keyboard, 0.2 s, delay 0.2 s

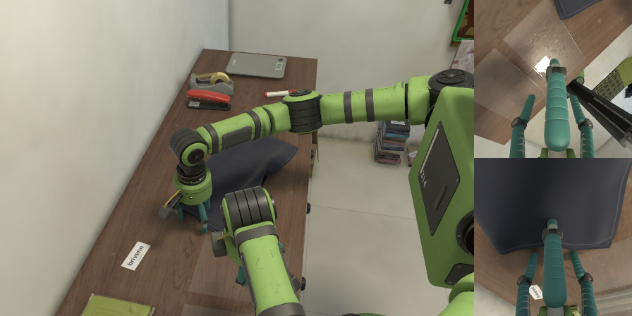R -90 759 664, 2 100 4, 100 -2 -4, 70. L 34 638 455, 6 94 34, 37 -33 87, 75. Camera 769, 1 65 76, 100 -1 0

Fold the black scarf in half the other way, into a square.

R> d3 w4 i1 x19
